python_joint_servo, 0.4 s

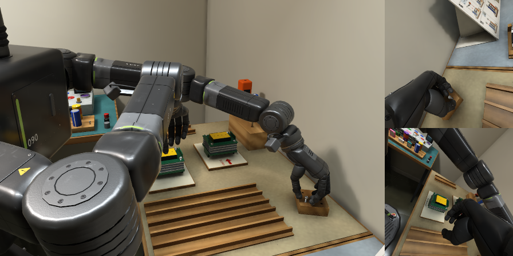R joints 93 24 -79 113 95 -61 -5, 348 67 190, 2 3 -100, -6 100 3, 20, tips 14 30 124, 21 64 125, 4 64 125, -12 65 122, -28 67 109. L joints 86 12 -92 43 81 -45 10, 708 75 48, 0 -1 -100, -91 41 0, 17, tips 15 -31 124, 21 -63 126, 4 -63 126, -12 -63 121, -28 -65 109. Torso joints 257. Base. Camera 459 -559 529, -7 90 -42, 100 7 0
right.servo_j([1.621, 0.422, -1.380, 1.969, 1.662, -1.071, -0.093])
right.gripper.move(0.020)
right.move_thumb(0.014, 0.030, 0.124)
right.move_index(0.021, 0.064, 0.125)
right.move_middle(0.004, 0.064, 0.125)
right.move_ring(-0.012, 0.065, 0.122)
right.move_little(-0.028, 0.067, 0.109)
left.servo_j([1.504, 0.211, -1.599, 0.757, 1.416, -0.794, 0.180])
left.gripper.move(0.017)
left.move_thumb(0.015, -0.031, 0.124)
left.move_index(0.021, -0.063, 0.126)
left.move_middle(0.004, -0.063, 0.126)
left.move_ring(-0.012, -0.063, 0.121)
left.move_little(-0.028, -0.065, 0.109)
torso.move(0.257)
base.move(0.000, 0.000, 0.000)

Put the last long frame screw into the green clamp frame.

right.move_thumb(0.015, 0.030, 0.124)
right.move_index(0.021, 0.065, 0.126)
left.gripper.move(0.001)
left.move_thumb(0.015, -0.039, 0.125)
left.move_index(0.021, -0.053, 0.126)
left.move_middle(0.004, -0.052, 0.126)
left.move_ring(-0.012, -0.056, 0.121)
left.move_little(-0.027, -0.056, 0.109)
